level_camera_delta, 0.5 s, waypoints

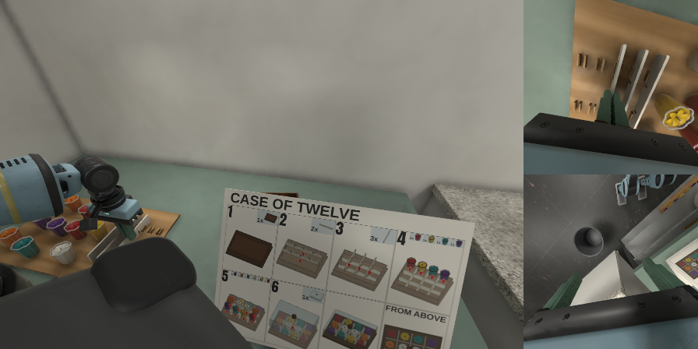R 384 335 -114, -1 100 0, -74 -1 67, 110. L -372 487 400, 1 100 -1, -98 2 21, 3. Base. Head 42 35. Camera 524, 0 57 82, 100 0 0

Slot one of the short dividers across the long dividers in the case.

R500500500 L500472500500500500497 B500500500
